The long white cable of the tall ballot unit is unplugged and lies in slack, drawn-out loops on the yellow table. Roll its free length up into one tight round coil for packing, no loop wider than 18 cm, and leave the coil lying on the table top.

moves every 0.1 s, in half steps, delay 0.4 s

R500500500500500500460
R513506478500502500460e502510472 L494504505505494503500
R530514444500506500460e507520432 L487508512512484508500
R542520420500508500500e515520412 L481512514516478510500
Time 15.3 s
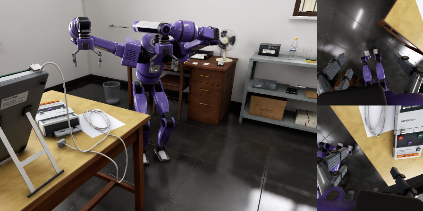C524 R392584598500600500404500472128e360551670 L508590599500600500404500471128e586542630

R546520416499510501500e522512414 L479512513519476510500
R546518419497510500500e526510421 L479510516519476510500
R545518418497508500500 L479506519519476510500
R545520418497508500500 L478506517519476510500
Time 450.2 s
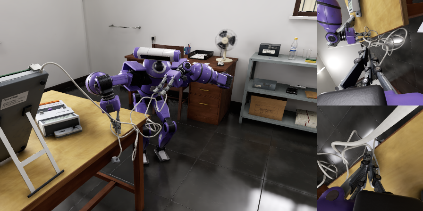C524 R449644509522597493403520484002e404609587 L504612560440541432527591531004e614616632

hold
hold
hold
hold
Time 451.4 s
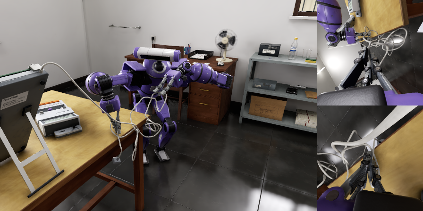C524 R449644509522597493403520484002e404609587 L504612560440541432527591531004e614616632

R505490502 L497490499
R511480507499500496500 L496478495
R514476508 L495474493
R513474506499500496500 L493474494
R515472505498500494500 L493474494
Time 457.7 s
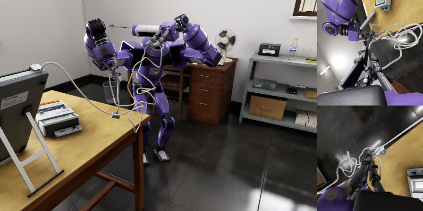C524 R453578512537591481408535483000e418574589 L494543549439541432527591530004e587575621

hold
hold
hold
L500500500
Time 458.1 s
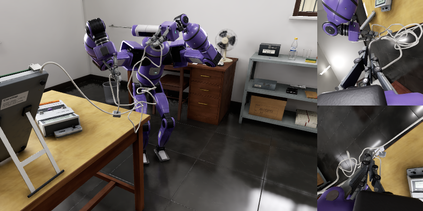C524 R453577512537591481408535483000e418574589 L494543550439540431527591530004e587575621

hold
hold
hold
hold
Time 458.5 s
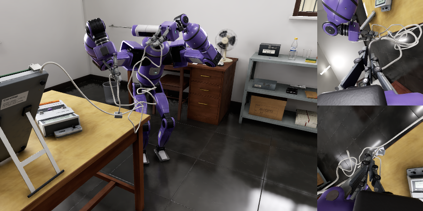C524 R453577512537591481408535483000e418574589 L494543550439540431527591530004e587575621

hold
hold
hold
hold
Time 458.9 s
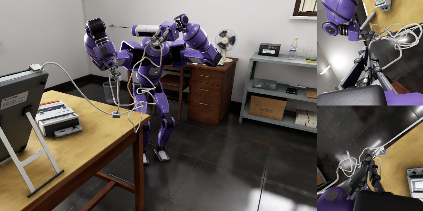C524 R453577512537591481408535483000e418574589 L494543550439540431527592530004e587575621

hold
hold
hold
hold
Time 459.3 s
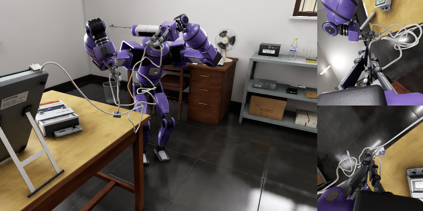C524 R453577512537591481408535483000e418574589 L494543550439540431527592530004e587575621

hold
hold
hold
hold
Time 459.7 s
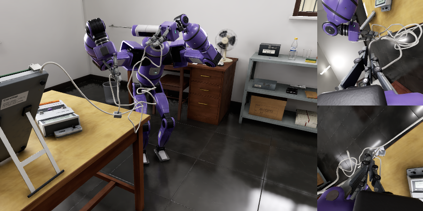C524 R453577512537591481408535483000e418574589 L494543550439540431527592530004e587575621

hold
hold
hold
hold
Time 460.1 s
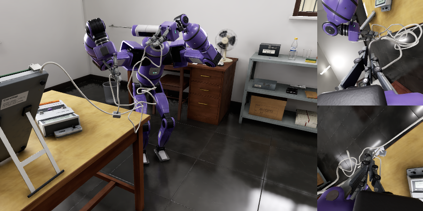C524 R453577512537591481408535483000e418574589 L494543550439540431527592530004e587575621

hold
hold
hold
hold
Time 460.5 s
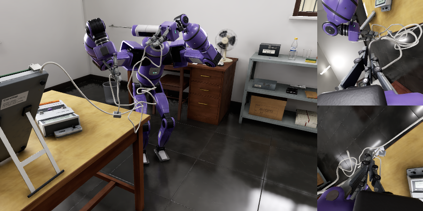C524 R453577512537591481408535483000e418574589 L494543550439540431527592530004e587575621

hold
R498490501488502496500e470510511 L500490500
R498482501476504492500e444518521 L500480500503500501500
R495476504471504491500 L496476501
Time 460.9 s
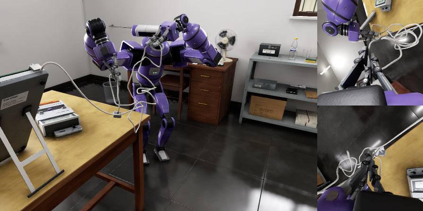C524 R453577512537591481408535483000e418574589 L494543550439540431527592530004e587575621

R498476505471504491500 L498476501
R499478503471504491500 L501478497
R499478503474504493500 L499478498
R494478500476502494500 L493480498
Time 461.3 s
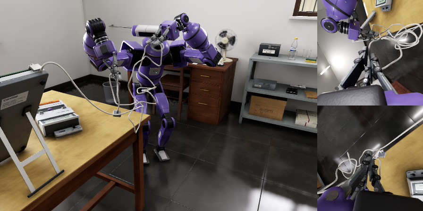C524 R452576512539588473408535481000e412576591 L494541550439541432527591531004e586573621

R487482499477502496500 L487482494
R478488491482502498500 L477488489500498500500
R467492485489502500500 L467494485
R459496481494502500500 L458498479
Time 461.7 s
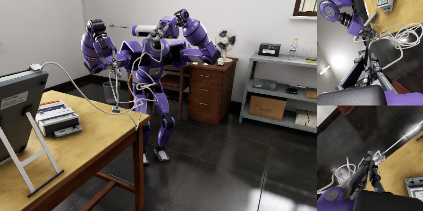C524 R452571513543578454410536477000e401582596 L494536549439541432527591531004e584570620

R454498481495502504500 L452498479
R452500479498504505500 L452498479
R453500477498504505500 L452498479
R453500477495502504500 L451500477
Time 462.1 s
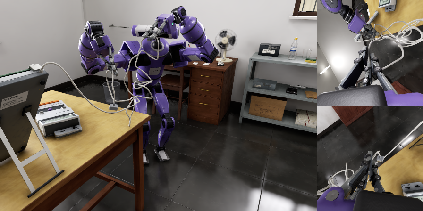C524 R447568511543570443410534474000e395584600 L489533547440541432527591531004e579567618

R454500479495502504500 L451500477
R454500479498504505500 L452500479
R454498479498504505500 L452500479
R454502479498504505500 L454500479
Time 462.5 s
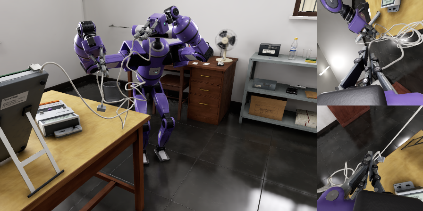C524 R438568507540570441409532475000e394582601 L480533543440541432527591531004e570564615

R454504481498502505500 L454502481
R457508482498502507500 L457508482
R461510482500504506500 L461512482
R464512483502504506500 L464514483
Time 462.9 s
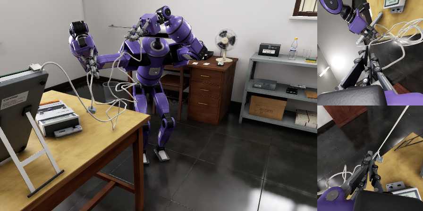C524 R427568501537570438407528476000e394580601 L468534537440541432527591531004e560562613

R465514485503502508500 L462516484
R463516486503502508500 L462516484
R467516486503502508500 L467514485
R479510491 L480510492
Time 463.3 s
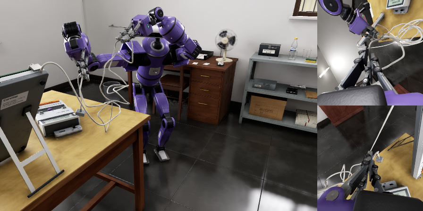C524 R418569496533571438406524477000e395579601 L458535532440541432527591531004e551561612

hold
hold
hold
hold
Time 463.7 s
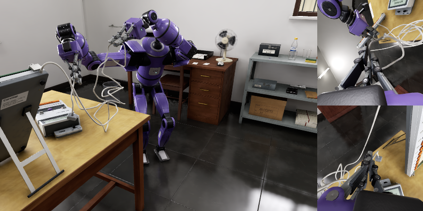C524 R410573493529574439404519479000e398576599 L450539529440541432527591531004e544561611

hold
hold
hold
hold
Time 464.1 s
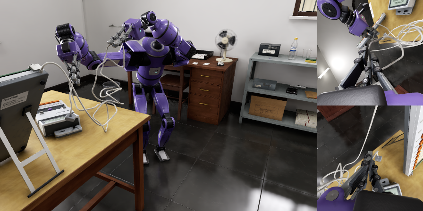C524 R409573493528574439404519479000e398576599 L450539528440541431527591531004e543562611

hold
hold
hold
hold
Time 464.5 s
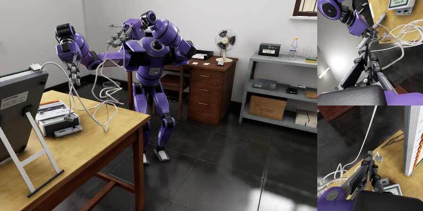C524 R409573493528574439404519479000e398576599 L450539528440541431527591531004e543562611

hold
hold
hold
hold
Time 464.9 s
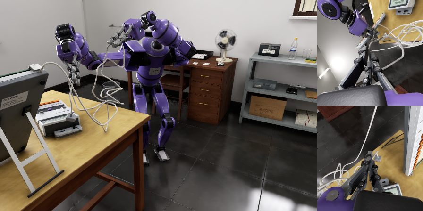C524 R409573493528574439404519479000e398576599 L450539528440541431527591531004e543562611

hold
hold
hold
hold
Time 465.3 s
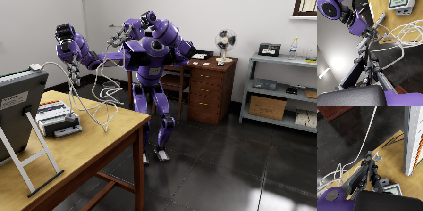C524 R409573493528574439404519479000e398576599 L450539528440541431527591531004e543562611

hold
hold
hold
hold
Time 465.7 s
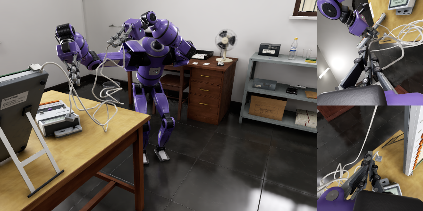C524 R409573493528574439404519479000e398576599 L450539528440541431527591531004e543562611

hold
hold
hold
R493508494501502502500 L490508489498498501500
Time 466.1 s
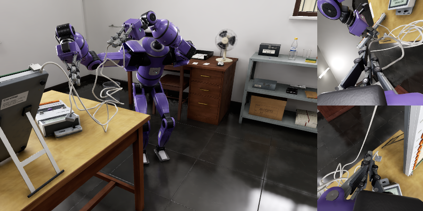C524 R409573493528574439404519479000e398576599 L450539528440541431527591531004e543562611

R488516490502502506500 L480516475495496504500
R486522486502502506500 L476522470495494504500
R486520484502502506500 L477522472495494504500
R486518486502502506500 L478520474493494505500
